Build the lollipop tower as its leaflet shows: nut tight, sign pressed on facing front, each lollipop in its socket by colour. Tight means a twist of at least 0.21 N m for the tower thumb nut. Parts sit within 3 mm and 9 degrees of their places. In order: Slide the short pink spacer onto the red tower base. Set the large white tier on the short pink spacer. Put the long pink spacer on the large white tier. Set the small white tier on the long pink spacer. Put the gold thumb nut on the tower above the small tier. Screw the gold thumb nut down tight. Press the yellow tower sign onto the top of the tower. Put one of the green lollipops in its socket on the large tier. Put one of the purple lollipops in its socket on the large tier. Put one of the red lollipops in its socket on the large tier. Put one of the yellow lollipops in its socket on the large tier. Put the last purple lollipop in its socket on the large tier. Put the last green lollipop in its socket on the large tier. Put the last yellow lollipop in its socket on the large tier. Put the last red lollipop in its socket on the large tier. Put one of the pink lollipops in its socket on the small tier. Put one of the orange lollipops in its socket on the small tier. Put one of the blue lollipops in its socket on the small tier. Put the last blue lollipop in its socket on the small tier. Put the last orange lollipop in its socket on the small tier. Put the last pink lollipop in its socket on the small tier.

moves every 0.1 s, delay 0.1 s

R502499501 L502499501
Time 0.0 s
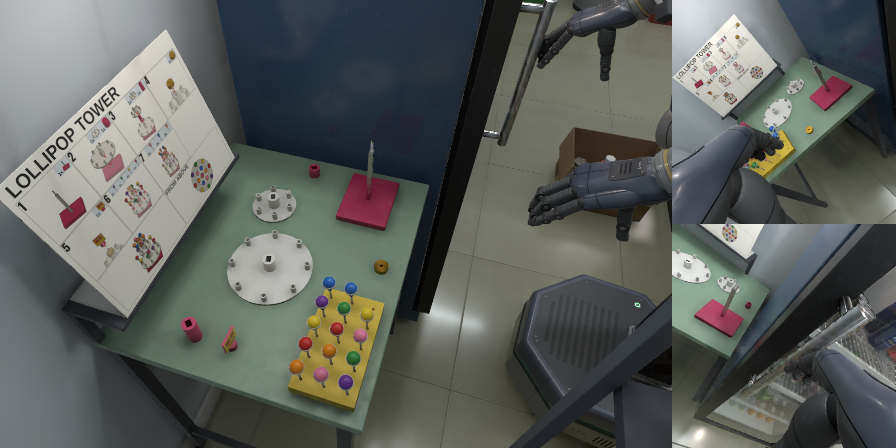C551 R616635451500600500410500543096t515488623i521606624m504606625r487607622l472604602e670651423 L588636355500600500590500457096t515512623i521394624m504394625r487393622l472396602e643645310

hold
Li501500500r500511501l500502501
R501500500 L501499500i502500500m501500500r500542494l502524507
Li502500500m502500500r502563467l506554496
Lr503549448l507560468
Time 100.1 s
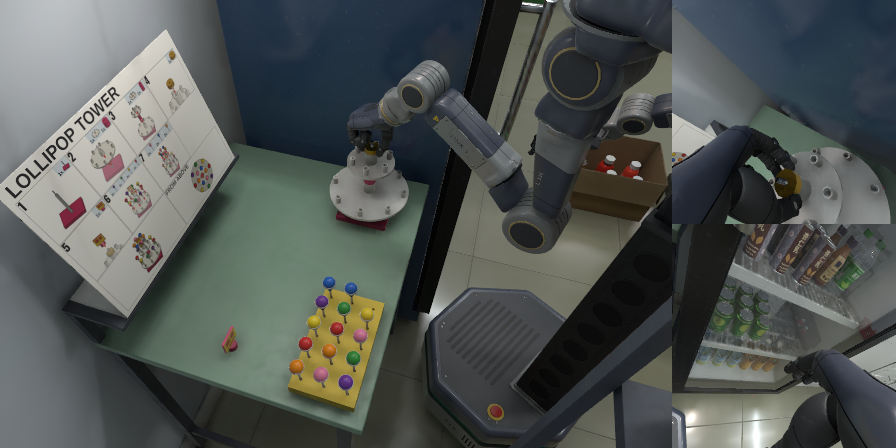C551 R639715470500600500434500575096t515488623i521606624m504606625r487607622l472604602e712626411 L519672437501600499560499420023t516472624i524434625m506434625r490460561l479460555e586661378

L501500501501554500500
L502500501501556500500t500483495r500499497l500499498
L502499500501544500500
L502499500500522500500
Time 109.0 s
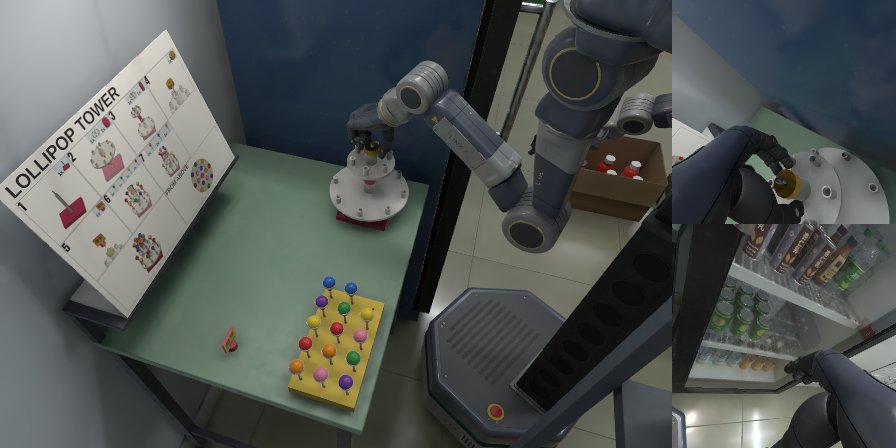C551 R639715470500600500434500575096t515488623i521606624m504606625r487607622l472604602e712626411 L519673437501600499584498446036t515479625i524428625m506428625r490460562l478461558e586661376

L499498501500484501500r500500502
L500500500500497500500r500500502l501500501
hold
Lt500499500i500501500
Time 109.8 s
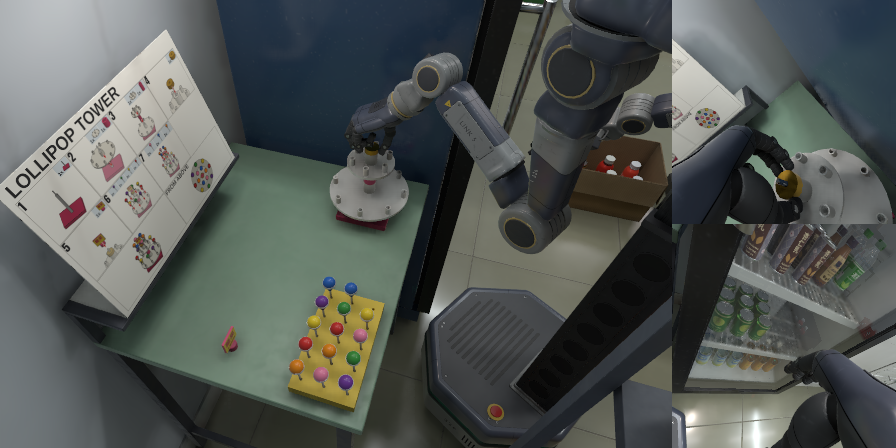C551 R639715470500600500434500575096t515488623i521606624m504606625r487607622l472604602e712626411 L518672437500600500594500467028t515475625i524433625m507432625r490460566l479461560e585661376

Lt500501500i500501500m500505500
Lt500494499i499502499m500501499
L501500499500503500500t501486497i499505498m500503498r500500497l500500498
L501499499500507500500t501484496l500500497
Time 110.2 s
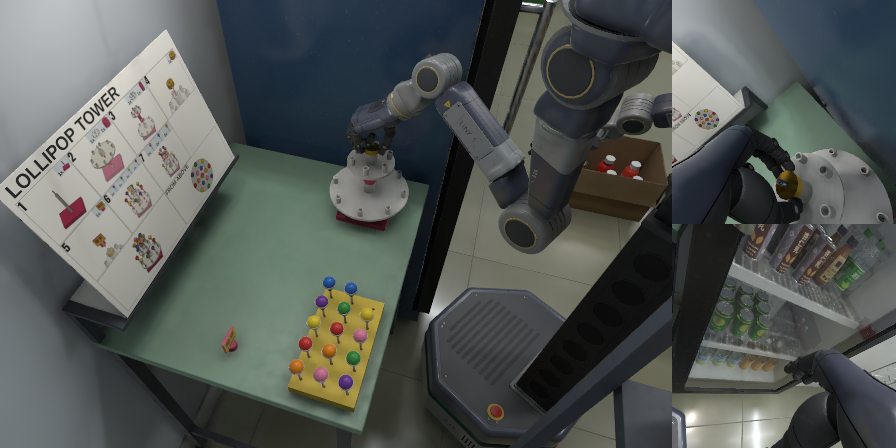C551 R639715470500600500434500575096t515488623i521606624m504606625r487607622l472604602e712626411 L518672437500600500594500465026t515475625i524434625m507434625r490460566l479461560e586661376

L501500499500520500500t501486497i499506499m500504499r500500497
L501500500500538500500t500487497m499505498r500500497l501500497
L501500500500548499500t500487497i499508498m499506498r500500497
L501500501500551499500t500486496i499510497m500507497r500500497l501499498
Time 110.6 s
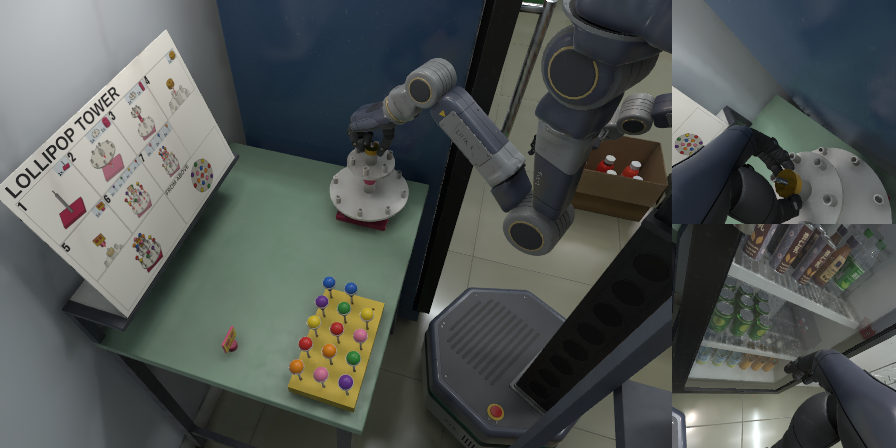C551 R639715470500600500434500575096t515488623i521606624m504606625r487607622l472604602e712626411 L519672437501600499572499431024t516472624i523433626m506434625r490460562l479461556e586661377

L501500501501553500500t500484495m500508497r500500497l500500498
L501500500501555500500l500500498
L502499500501549500500r500499497l500500498
L501499500501528500500l500499498
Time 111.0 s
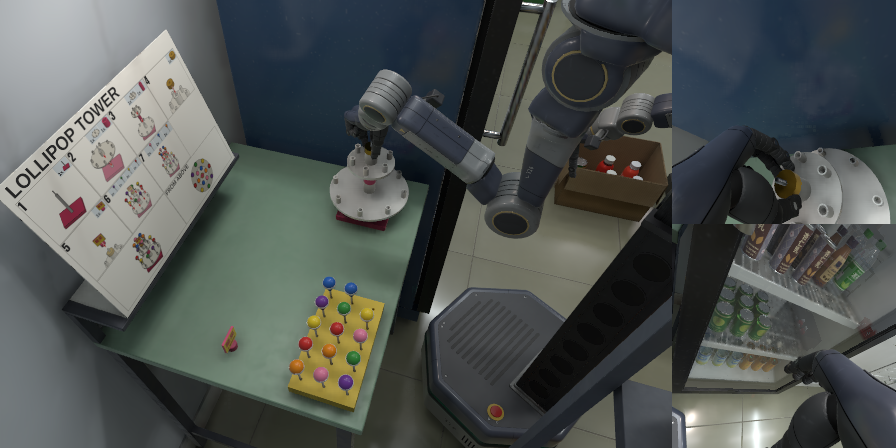C551 R639715470500600500434500575096t515488623i521606624m504606625r487607622l472604602e712626411 L519672437500600499500499400023t515473624i524434625m506434625r491460559l479461553e574660389

hold
Lr499499499l500499499
hold
hold
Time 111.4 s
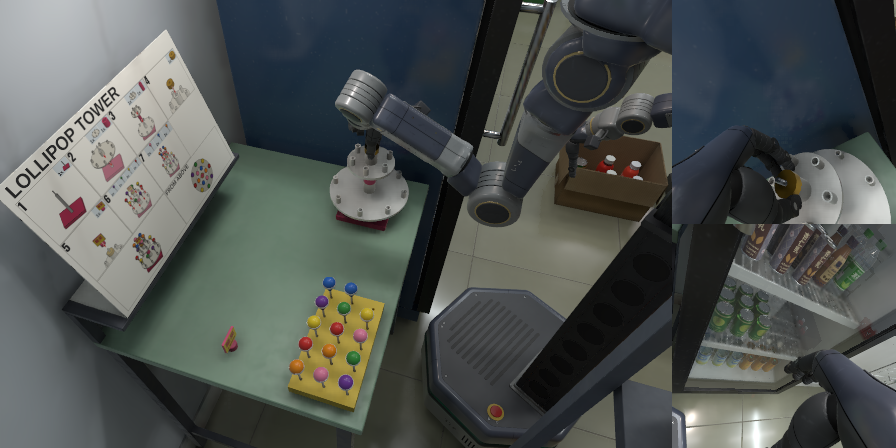C551 R639715470500600500434500575096t515488623i521606624m504606625r487607622l472604602e712626411 L519672437501600500485500401023t515473624i524435625m505434625r490458556l478459551e572660390

Lt500485496i499507498m501507498r500499499l500499500
L502499500500498500500t500493498i499503499m500503499r500499500
L502499500500495500500t500501500i500499500m499500500r500501500l500501500
L501499500500489500500t500502500i500498500m499498500r500501500l500501500
L501500500499471500500t501502500i500497500m500497500
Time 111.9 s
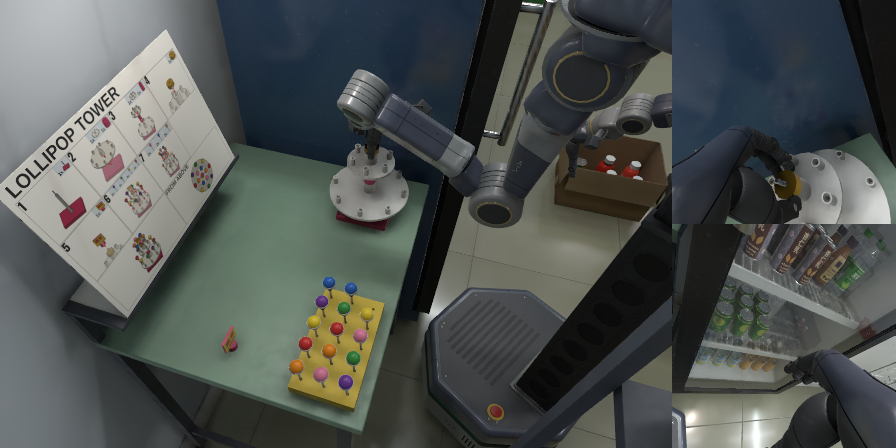C551 R639715470500600500434500575096t515488623i521606624m504606625r487607622l472604602e712626411 L519672437501600500491500400026t515475624i524434625m505434625r490459556l478459551e574660389

L500500499499453500500t501503500i500496500m500496500
L500499498500447501500
L500499499500447501500m500498500
L500499499500448501500i500499500m501499500r500501502l500500503
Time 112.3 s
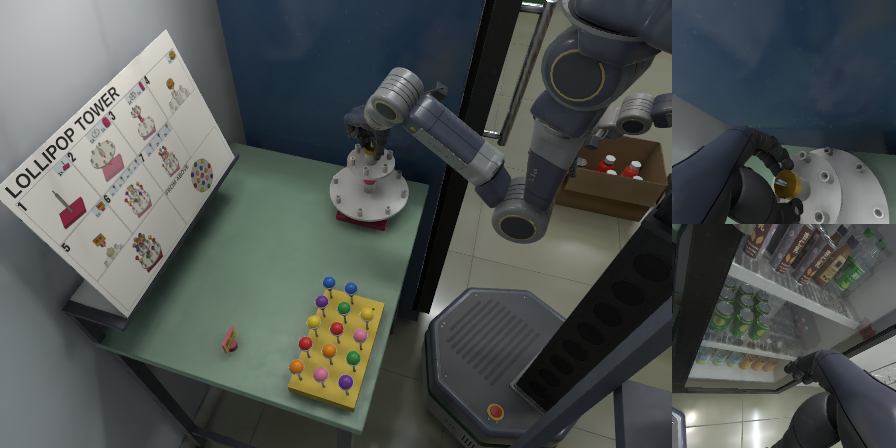C551 R639715470500600500434500575096t515488623i521606624m504606625r487607622l472604602e712626411 L519672437501600499556498417033t515478624i524430625m505430625r490459556l478459551e586661378

L499499499500450501500i500499500m501499500r500501506l501501503
L499499500500462502500r500501505l501501506
L499499500500482502500
Lr500500502l500500504
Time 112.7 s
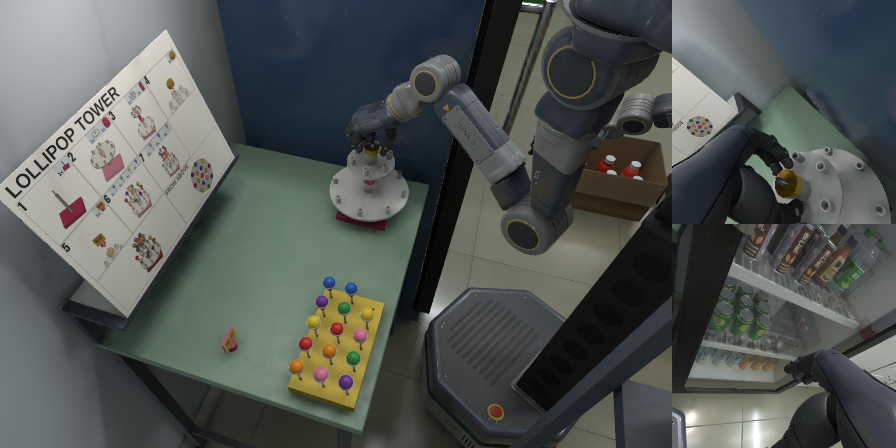C551 R639715470500600500434500575096t515488623i521606624m504606625r487607622l472604602e712626411 L519672437500600500594500466035t515478624i524429625m506428625r490460561l479461556e586661376

Lr500500502
Lr500500502
Lt500495500i500504500m500505500r500500503l501500501
hold
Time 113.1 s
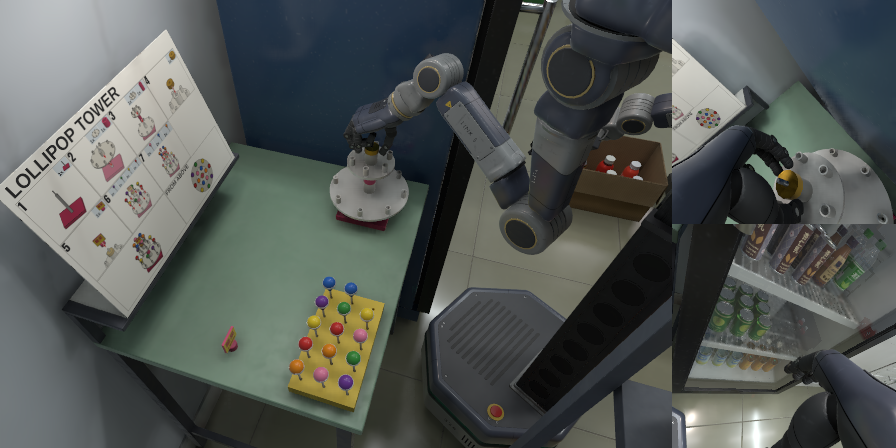C551 R639715470500600500434500575096t515488623i521606624m504606625r487607622l472604602e712626411 L518672437500600500594500467034t515478624i524429625m506429625r490460564l478460559e586661376

Li500504500m500505500
L500500500500501499500t499501500i500504500m500505500
Li500504500m500505500
Li500505500m500499500
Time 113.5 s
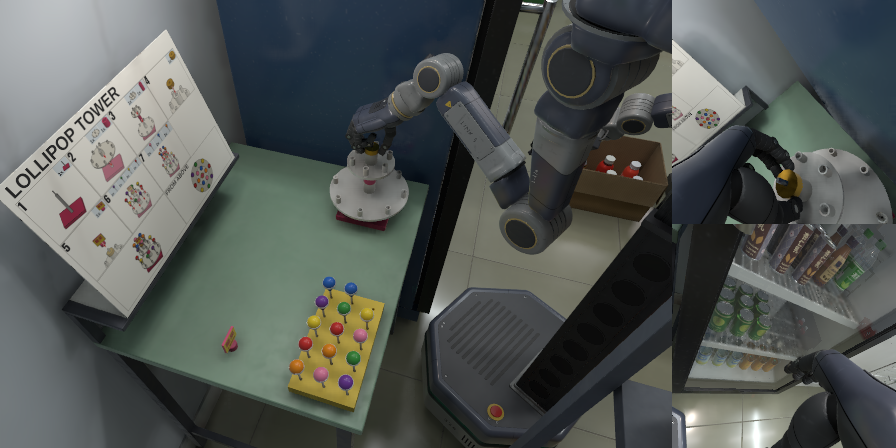C551 R639715470500600500434500575096t515488623i521606624m504606625r487607622l472604602e712626411 L518672437501600500594499466027t515476625i524434625m506435625r490460566l479461560e585661376

L501500500500503500500t500496500i499501500m500501500
L501499499500506500500t501489498i499502499m500504498r500499498l500500499
L501500499500517500500t501485497i499504499m500507498r500500497l500500497
L501500500500535500500t501487497r500500497
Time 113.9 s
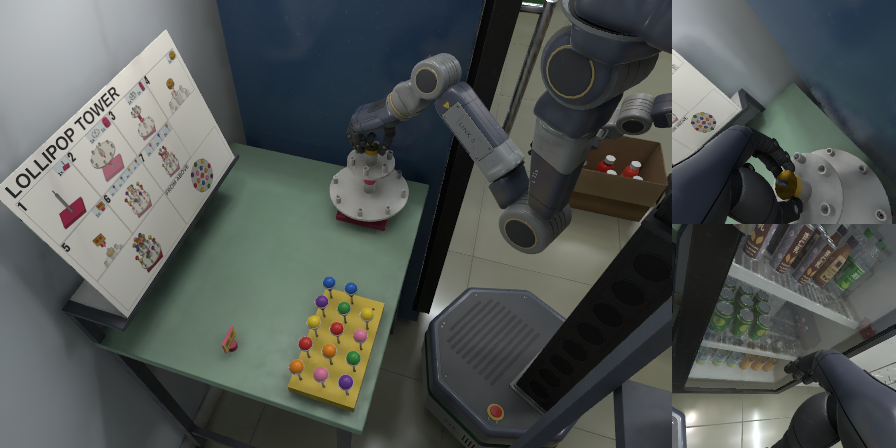C551 R639715470500600500434500575096t515488623i521606624m504606625r487607622l472604602e712626411 L519672437501600500591499459025t516475625i524435625m506435625r490460565l479460559e586661376

L501500500500546500500t500488497i499507498m500507498r500500497l501500497
L501500500501550500500t500487497i499508498m500508497r500500497
L501500500501552500500t500485496i499509498m500509497r500500497l501499498
L501500500500554500500t500483495i499509497m500510496r500500497l500500498
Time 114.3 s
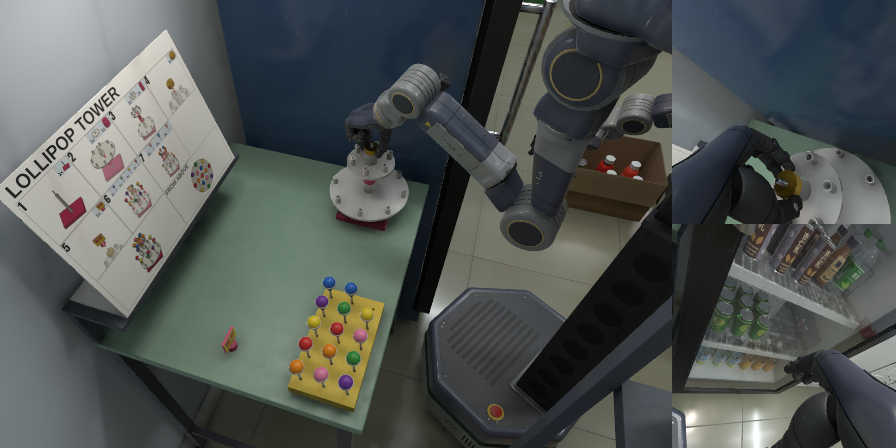C551 R639715470500600500434500575096t515488623i521606624m504606625r487607622l472604602e712626411 L519672437501600499544499410024t516474624i524435625m506435625r490460561l479460555e582661382

L502500500500552500500l500500498
L502499500501533500500r500499498l500500498
L501499500501512500500r500499498l500499498
Lt500485496i499506498m500508497
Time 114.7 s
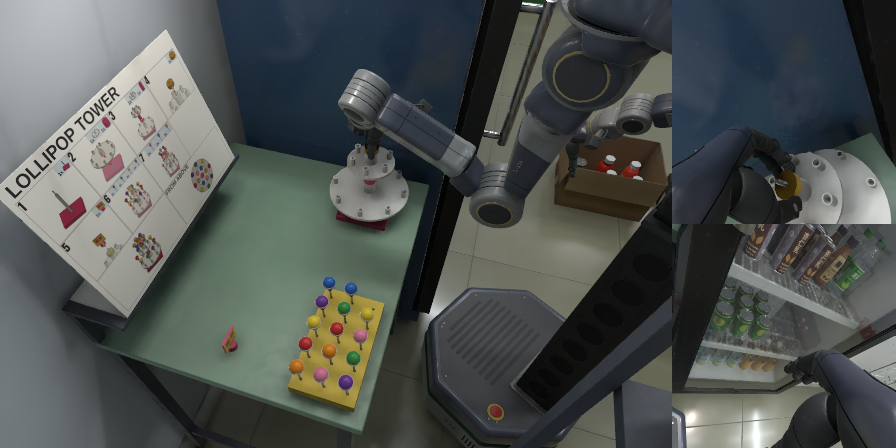C551 R639715470500600500434500575096t515488623i521606624m504606625r487607622l472604602e712626411 L519672437500600500485500401023t515474624i524436625m506436625r491460558l479460553e572660390

Lt500488497i499505499m500506498r499499499l500499499
Ll500499499
Li499505499r500499499
Lt500493499i499502499m500503499
L501499499500499500500t500499500i500500499m500501500r500501500l500501501
L501499499500496500500t500501500i500498500m500498500r500501501
